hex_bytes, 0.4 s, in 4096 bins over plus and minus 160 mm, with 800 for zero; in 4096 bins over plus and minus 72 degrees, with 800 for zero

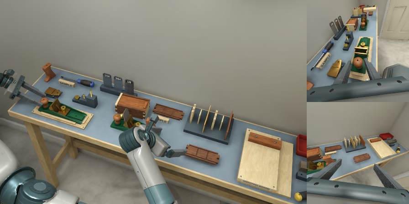R 108 963 719, 55 67 50, 67 0 -74, 128. L -521 1130 1083, 77 64 -1, -2 0 -100, 51. Base. Camera 1200, 3 72 69, 100 -4 0

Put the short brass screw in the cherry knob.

7FD8007F38008008000009B77787207EA6DE864C80800800800
